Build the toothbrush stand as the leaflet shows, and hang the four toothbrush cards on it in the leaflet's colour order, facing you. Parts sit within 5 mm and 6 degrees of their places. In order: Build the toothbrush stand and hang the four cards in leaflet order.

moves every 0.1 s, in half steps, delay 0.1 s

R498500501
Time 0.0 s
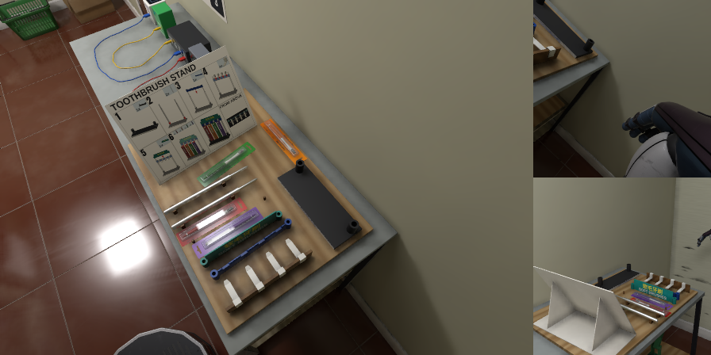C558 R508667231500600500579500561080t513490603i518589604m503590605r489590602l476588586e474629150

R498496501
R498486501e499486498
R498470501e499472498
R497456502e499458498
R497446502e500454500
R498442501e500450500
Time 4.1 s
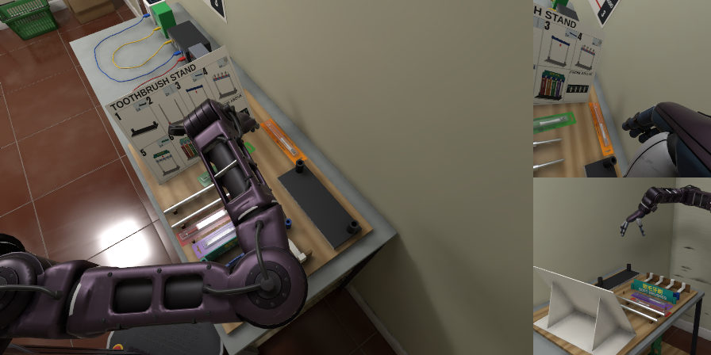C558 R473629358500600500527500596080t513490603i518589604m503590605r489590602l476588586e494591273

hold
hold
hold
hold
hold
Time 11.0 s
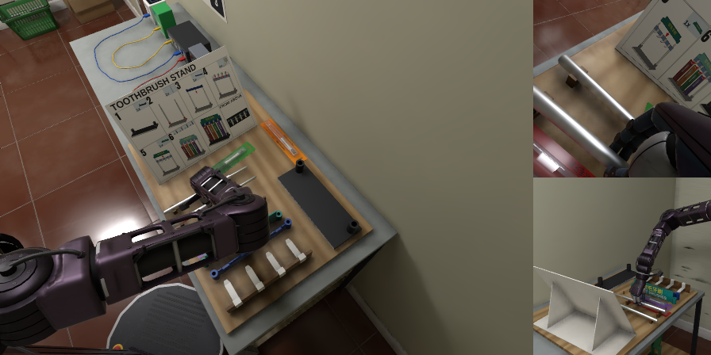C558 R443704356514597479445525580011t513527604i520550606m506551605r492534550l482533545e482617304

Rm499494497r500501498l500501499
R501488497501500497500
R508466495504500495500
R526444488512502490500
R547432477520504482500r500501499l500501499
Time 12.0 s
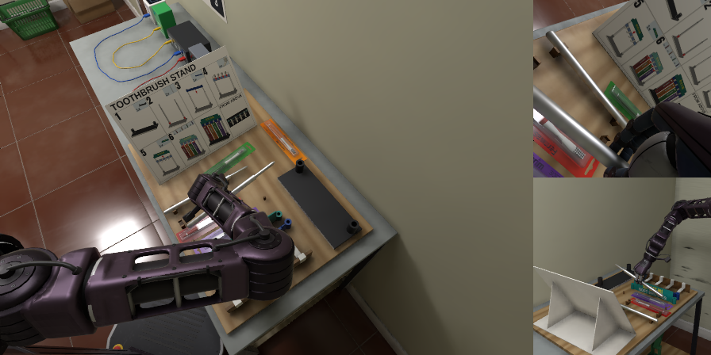C558 R462681349537593504454515588011t512527604i520550606m505551605r492535547l482535543e493606280

R575430468530506469500
R576434470530506469500
R580440472527504468500
R583446474526504466500
R590454477525506465500
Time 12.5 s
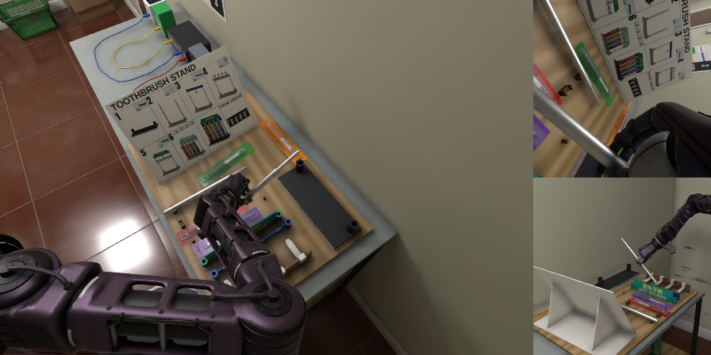C558 R482666343560577522460505592011t512527604i520550606m505551605r492535547l482535543e494599260

R594464479524506463500
R597472480521506462500
R601478482521504462500
R602486484518504462500
R606494486517506460500
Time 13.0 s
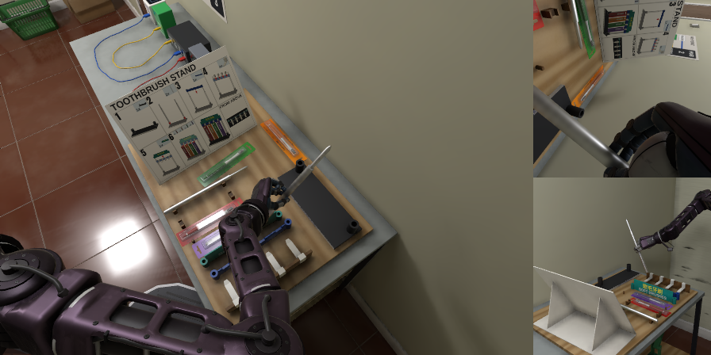C558 R507658339580551531465499594011t513527604i520550606m505551605r492535547l482535543e492596251

R608500489514506460500
R610504493514506460500
R612508492514506460500
R607508492514506460500
R603508493513506461500
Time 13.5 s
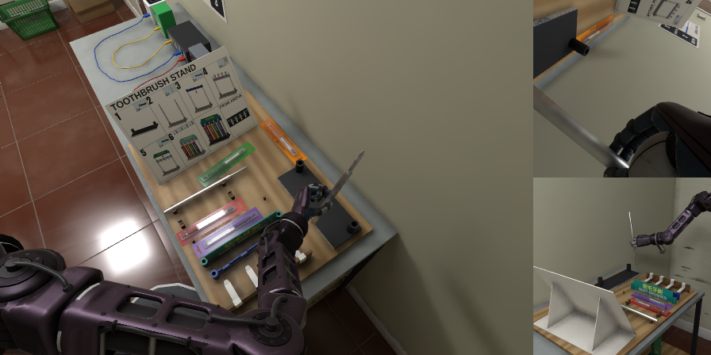C558 R533659337593519531469498595011t513527604i520550606m505551605r492535547l482535543e493599255

R590512496511506466500e505532559
R574518500510506475500e503536563
R552522507506504484500
R533528510
R517524508502502496500t503514496r499501499
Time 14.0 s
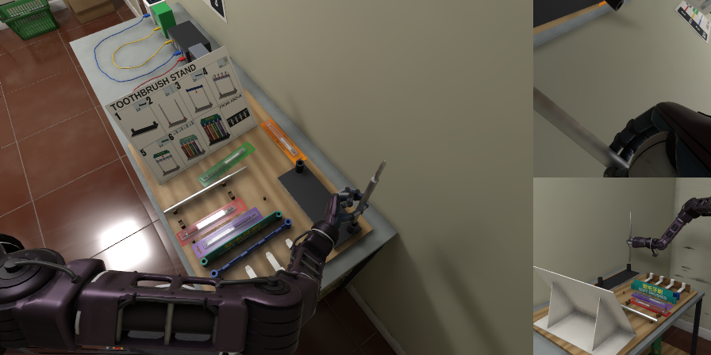C558 R550663337596500529471497596011t513527604i520550606m505551605r492535547l482535543e493607268

hold
hold
hold
R498500501496500501500
R498504501494500502500
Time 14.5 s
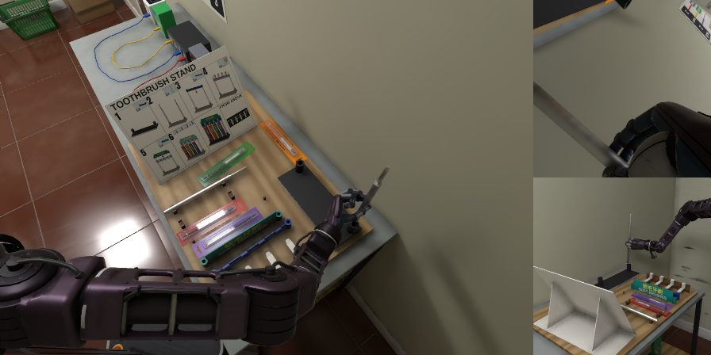C558 R551665337596499528471497596011t514527604i520550606m505550604r491536547l482535543e493609270

R500506500492500503500
R497506499495502503500
R497506499
R497506499t501514495
R498506501
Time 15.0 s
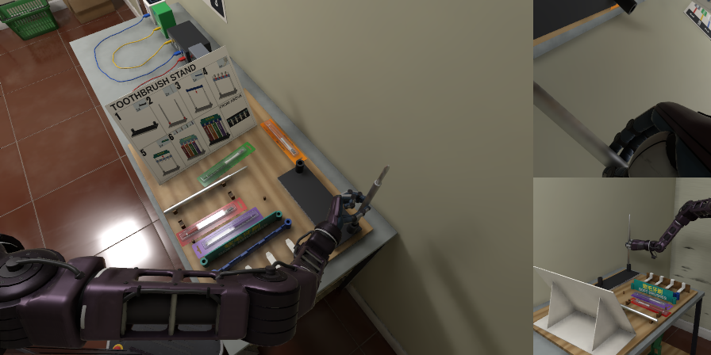C558 R552667337596502528472500596011t514527604i520550606m505550604r491536547l482535543e493609270

R498506501
R497508499
R497512499
R497512499
hold
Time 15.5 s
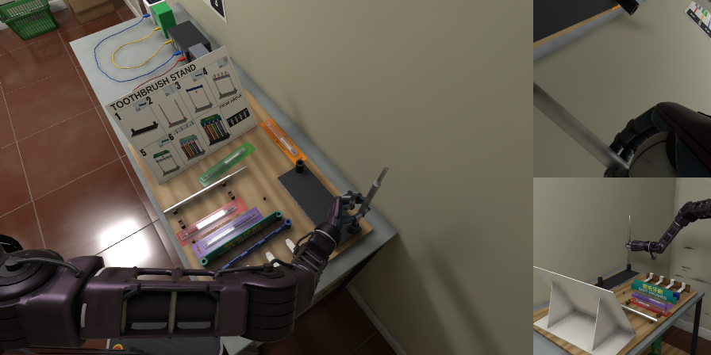C558 R552668337596501528472500596011t511527604i520550606m505550604r491536547l482535543e492611272

R498508501
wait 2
R498498501t506515495m500495498
R498488501
R498482501
R498478501
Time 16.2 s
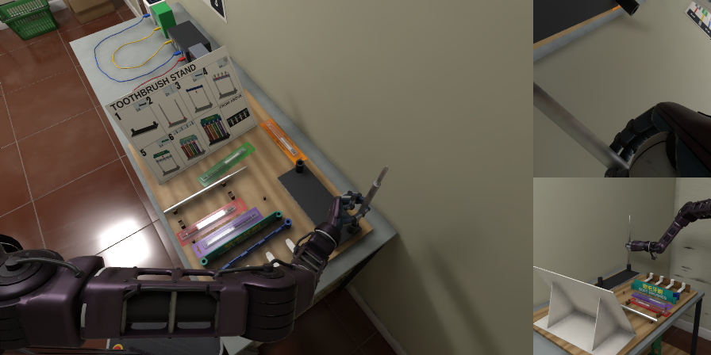C558 R552668337596502528472500596011t512527604i520550606m505550604r491536547l482535543e493610270

R496482501
hold
hold
hold
R499502498494498499500
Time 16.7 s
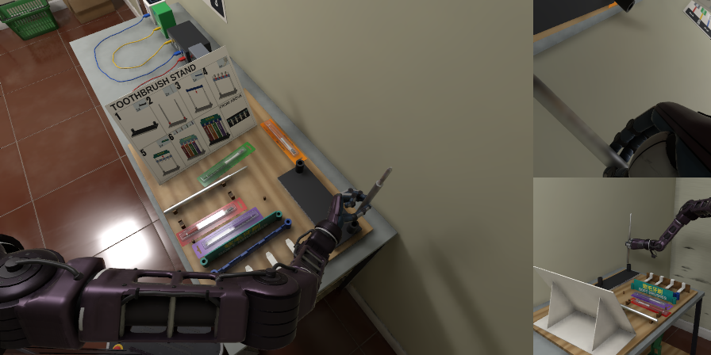C558 R552665337596502528472500596011t513527604i520551606m505550604r491536547l482535543e493608269

R497504499492498498500
R499504498489498498500
R497504499492498498500
R497506499494500499500
R497506499497500499500
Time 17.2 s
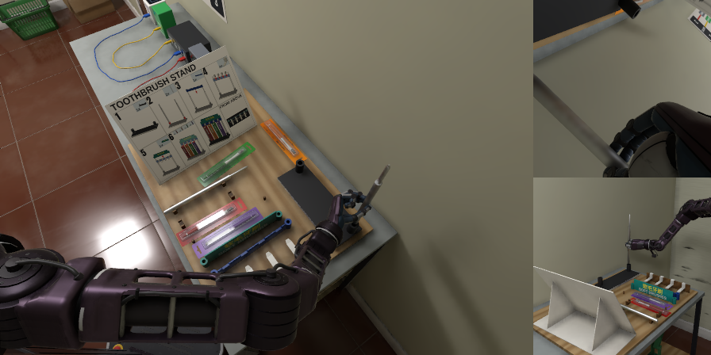C558 R552666337596503529471506595011t513527604i520551606m505550604r491536547l482535543e493608269

R498506501
R498506501
R496508501t502514495i498490496
R496510501
R497508499
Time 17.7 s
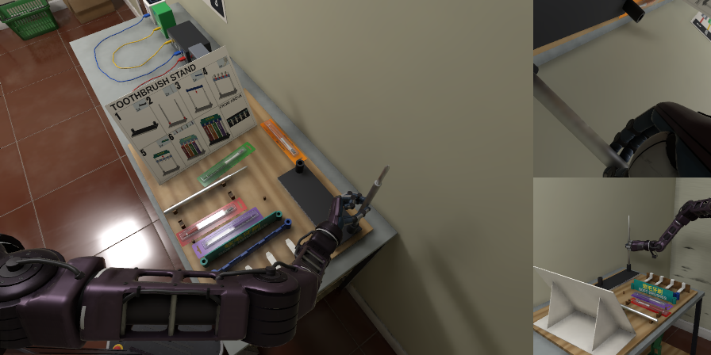C558 R552669337596503529471507595011t513527604i520551606m505550604r491536547l482535543e493610270

hold
hold
hold
R496518501
R496538501
R496550501
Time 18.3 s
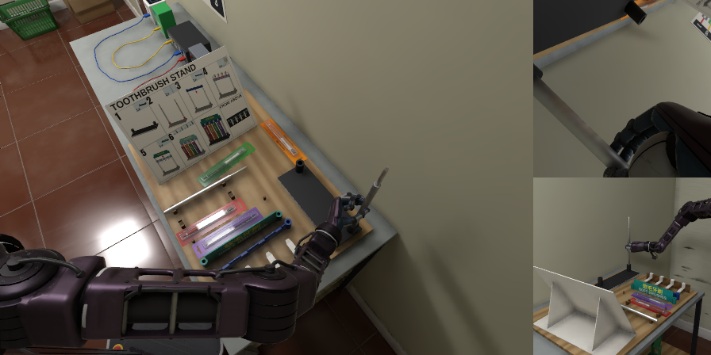C558 R552672337596503529471507595011t513527604i520551606m505550604r491536547l482535543e492613273

R498544501
R497526499
hold
hold
hold
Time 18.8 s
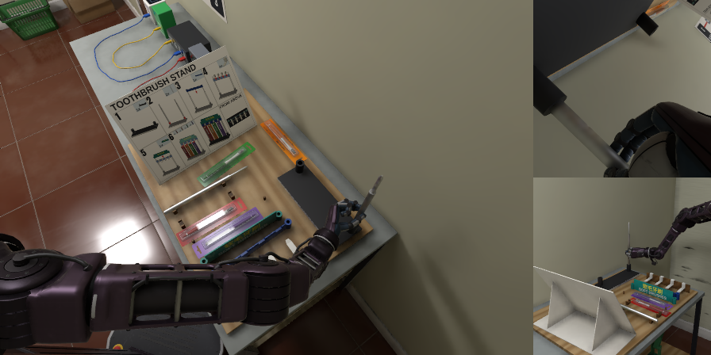C558 R552679337596503529471507595011t512527604i520550606m505550604r491536547l482535543e490618276

hold
Rt502507498i499495498m500498499
R496500501t501500500i501500500m500499500
R494500499t500498500i500502500m500502500
R492498498t500496500i500504500m500504500
R477496494t500490500i500512500m500511500r500500501l500500501
R459490488t500489500i500514500m500513501r501497503l501498502
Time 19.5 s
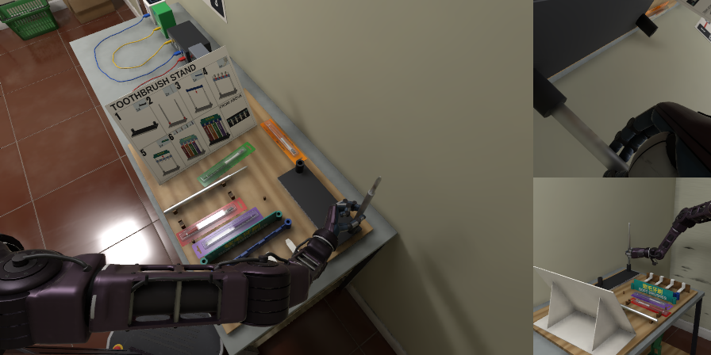C558 R551679337596503529471507595018t512523604i520554606m505553604r491536547l482535543e491617275

R434478483i500510500r500499504l500499504
R419466481499498506500r500499503l500499503
R409464492496496517500m500502500r500501504
R408472505497492528500l500500501
R410480516495488537500l501500501
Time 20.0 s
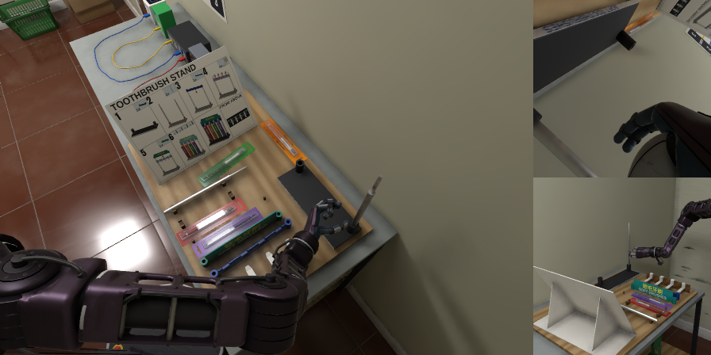C558 R534674334595510530470507595040t512513604i520566606m505565605r492535552l482533547e493607264

R414484518495486539500r500500502l501500501
R418486520495486539500l500500501
R418488520495486539500l500500501
R418488520494486542500r500499501l500500501
R418488520494486542500l500500501
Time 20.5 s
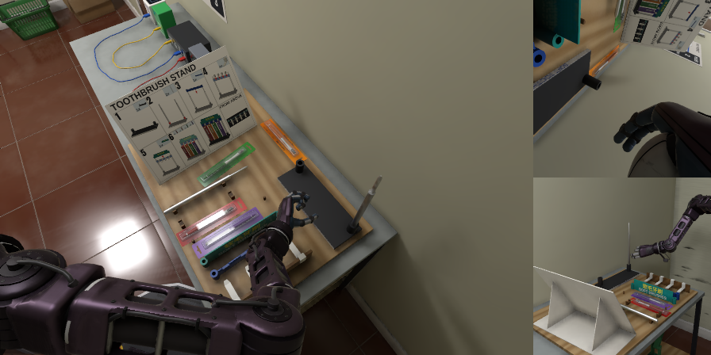C558 R514671338584540538459500591040t512513604i520566606m505566605r492535555l482533548e493601257

R419490522493488540500l500500501
R419494522493488540500
R418498525493488540500
R417504526495486539500
R414510530495486539500
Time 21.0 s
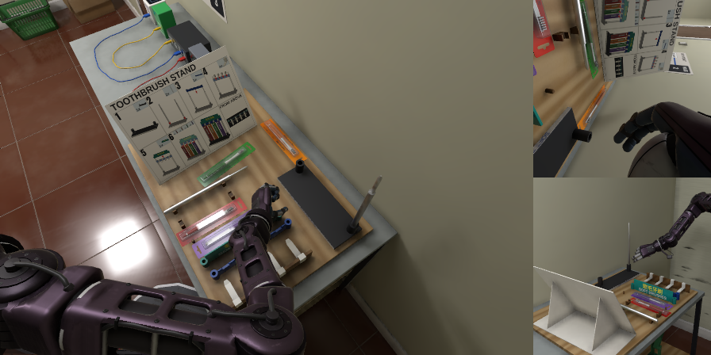C558 R495671343562567542452490587040t512513604i520566606m505566605r492534556l482533549e493599256

R411516532493486540500
R410520535493486540500e505512544
R410524537493486540500
R411532539493486540500
R409540540490486540500
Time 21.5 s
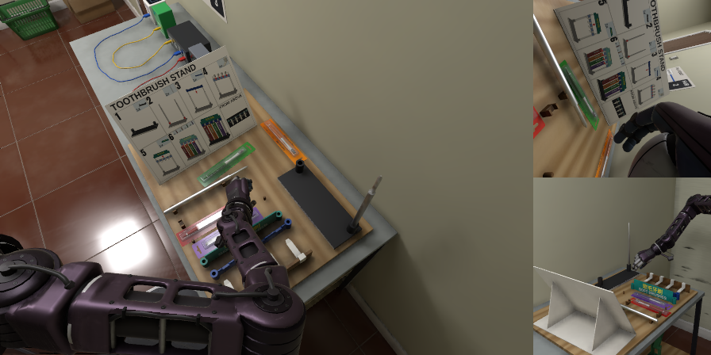C558 R473676351532584543448478582040t512513604i520566606m505566605r492534556l482533550e494603267

R407544541492486539500
R406548542492486539500
R407552544494486538500
R408556546492486536500
R416554543493486533500
